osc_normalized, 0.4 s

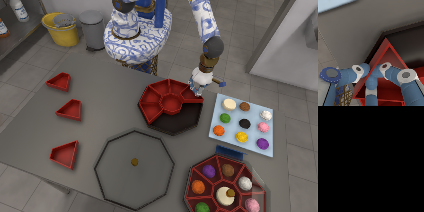R 321 460 53, 1 -1 -100, 68 -73 2, 0, tips 0 -10 144, 5 3 143, -5 4 143. Base. Camera 929 418 757, -55 -11 -83, -30 95 7

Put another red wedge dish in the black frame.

[0.001, -0.014, -0.071, 0.000, 0.000, 0.000, 0.89, 0.000, 0.000, 0.000, 0.000, 0.000, 0.000, 0.000, 0.000, 0.000, 0.000, 0.000, 0.000]
